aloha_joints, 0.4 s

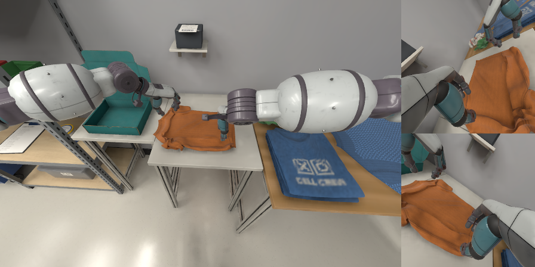R joints 119 46 -105 126 44 -76 91, 650 -94 114, 1 0 -100, 100 -3 1, 43, tips 21 26 153, 30 89 154, 6 90 154. L joints 106 54 -85 104 78 -43 -8, 778 155 129, 20 1 -98, -54 84 -10, 44, tips 21 -26 153, 30 -90 155, 5 -91 155. Torso joints 432. Base. Head 0 48. Camera 217 0 583, 67 0 -74, 0 -100 0
[1.843, 0.936, -1.490, 1.809, 1.359, -0.753, -0.147, 0.37, 0.021, -0.026, 0.153, 0.030, -0.090, 0.155, 0.005, -0.091, 0.155, 2.074, 0.805, -1.831, 2.207, 0.764, -1.331, 1.596, 0.36, 0.021, 0.026, 0.153, 0.030, 0.089, 0.154, 0.006, 0.090, 0.154, 0.432, 0.000, 0.000, 0.000, 0.000, 0.839]

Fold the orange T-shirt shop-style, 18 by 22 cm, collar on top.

[1.822, 0.989, -1.478, 1.953, 1.178, -0.817, 0.217, 0.37, 0.021, -0.025, 0.153, 0.030, -0.090, 0.155, 0.005, -0.091, 0.155, 2.068, 0.892, -1.860, 2.234, 0.730, -1.263, 1.538, 0.32, 0.022, 0.031, 0.153, 0.030, 0.087, 0.154, 0.006, 0.089, 0.154, 0.432, 0.000, 0.000, 0.000, 0.000, 0.839]
